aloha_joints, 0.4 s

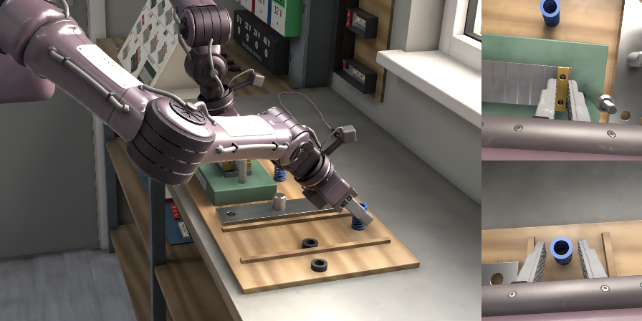R joints 54 47 -77 89 -22 -40 -85, 654 -209 45, 71 2 -70, 3 -100 0, 41. L joints 92 10 -110 96 -69 -19 -4, 480 -5 77, 32 1 -95, 1 -100 -1, 13. Torso joints 764. Base. Camera 60 -1318 698, 28 87 -41, 95 -30 3
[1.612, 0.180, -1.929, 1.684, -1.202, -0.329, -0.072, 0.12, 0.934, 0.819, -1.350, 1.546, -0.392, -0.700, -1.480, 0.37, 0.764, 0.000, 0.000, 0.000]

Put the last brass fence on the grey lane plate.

[1.603, 0.178, -1.935, 1.675, -1.193, -0.334, -0.078, 0.26, 0.934, 0.819, -1.349, 1.543, -0.394, -0.697, -1.479, 0.01, 0.764, 0.000, 0.000, 0.000]
